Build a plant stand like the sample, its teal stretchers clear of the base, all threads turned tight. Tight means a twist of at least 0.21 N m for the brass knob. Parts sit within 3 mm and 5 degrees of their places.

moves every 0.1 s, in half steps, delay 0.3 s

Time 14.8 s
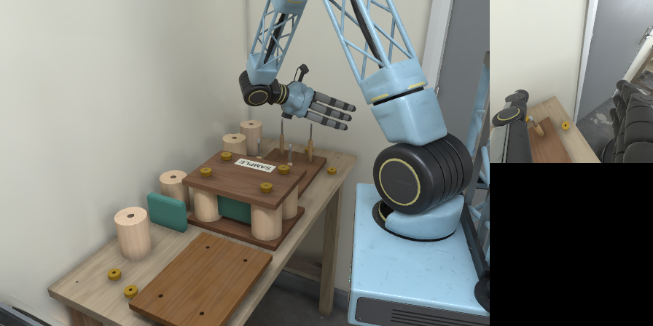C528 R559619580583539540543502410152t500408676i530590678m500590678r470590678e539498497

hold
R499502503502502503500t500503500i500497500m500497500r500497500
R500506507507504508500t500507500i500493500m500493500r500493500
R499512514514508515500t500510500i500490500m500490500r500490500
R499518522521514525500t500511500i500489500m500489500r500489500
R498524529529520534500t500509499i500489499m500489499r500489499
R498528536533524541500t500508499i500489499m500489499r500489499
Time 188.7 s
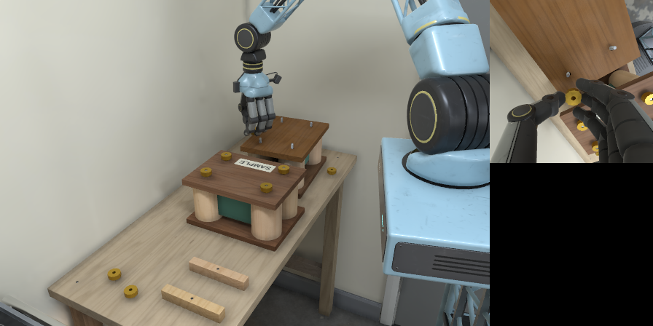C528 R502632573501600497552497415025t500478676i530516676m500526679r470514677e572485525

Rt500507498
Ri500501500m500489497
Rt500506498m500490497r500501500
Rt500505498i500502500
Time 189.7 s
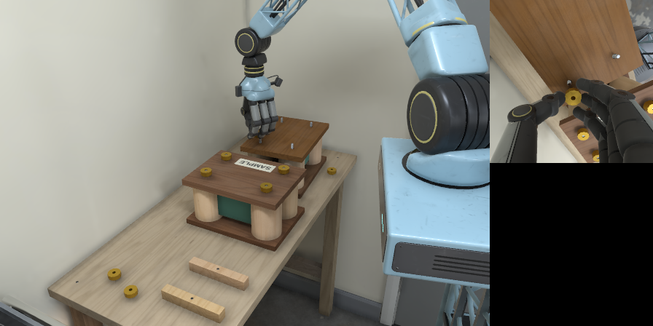C528 R503633574501600498552498415025t500477676i530517677m500526679r470515677e572487526

R507510512
R500510504t500506498m500489497
R497510499
R498510497r500501500
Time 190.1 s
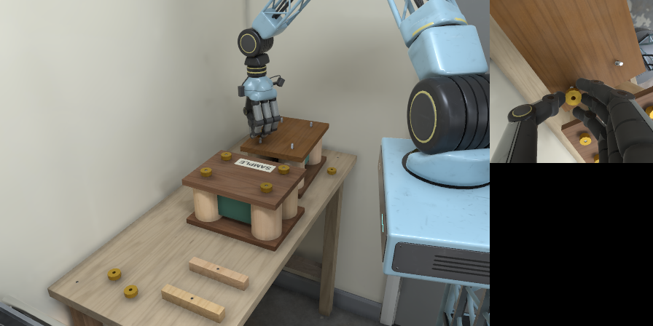C528 R505635577501600498552498415025t500478676i530516677m500527679r470514677e573489528

R499510498
R499510498t500505498
Rt500506498m500488496
R502508499t500507498r500499500
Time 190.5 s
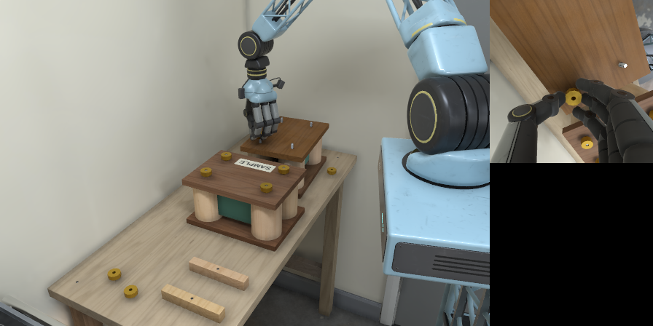C528 R504637577501600498552498415025t500478676i530516677m500526679r470514677e572490529

Rt500509498i500499500m500488497
Rt500510497m500487497r500498500
R502502499i500498500
R500498500t500509497i500499500m500488497
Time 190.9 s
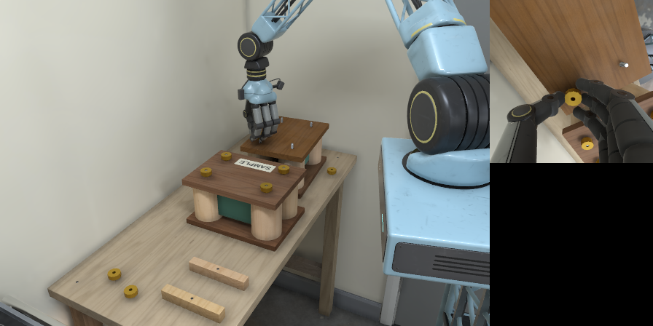C528 R504637577501600498552498415025t500478676i530516677m500526678r470514677e572490529

R500488500t500506498i500501500r500501500
R499486498t500505499m500489497
R495484496t500503499i500502500m500490497r500502500
R489488490t500503499
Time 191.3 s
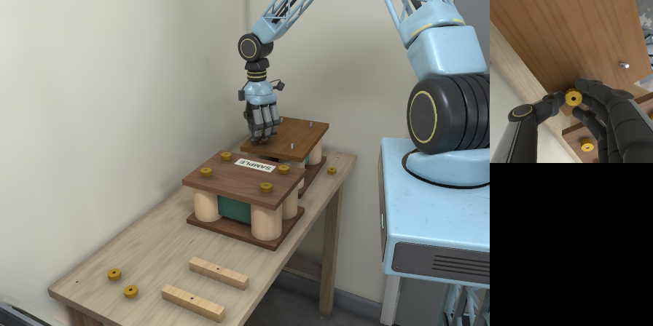C528 R504638577501600498552498415025t500479676i530515677m500527679r470513677e572490529

R485490486t500503499i500502501r500502501
R486494487499500498500t500504499m500490497
R489494493t500506498i500500501m500489497r500500501
Ri500499500r500499500
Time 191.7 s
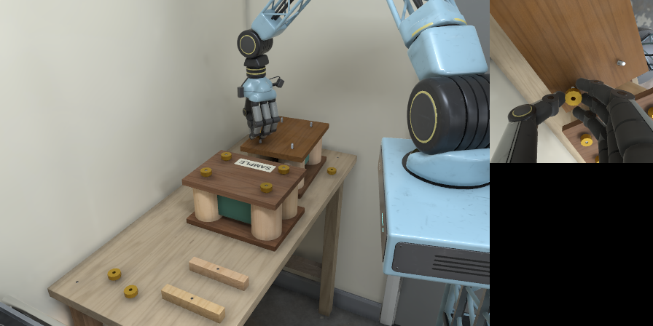C528 R503635576501600498552498415025t500477676i530517677m500526679r470515677e571488527

R499498498m500491497
Rt500505499i500500499r500500499
Ri500501500m500492498r500501500
R501500502t500504499
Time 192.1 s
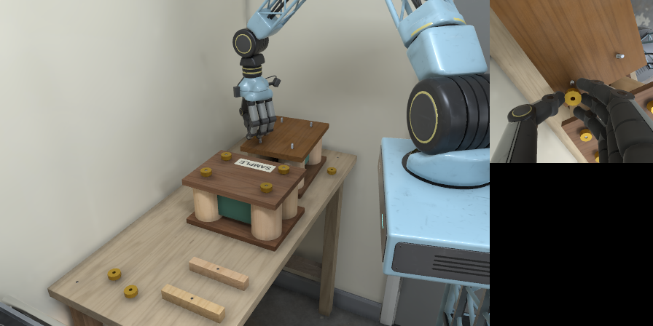C528 R501634575502600498552497415025t500477676i530517678m500526679r470515677e570488527

R507500505t500505498
R515502510
R520504514
R517506513
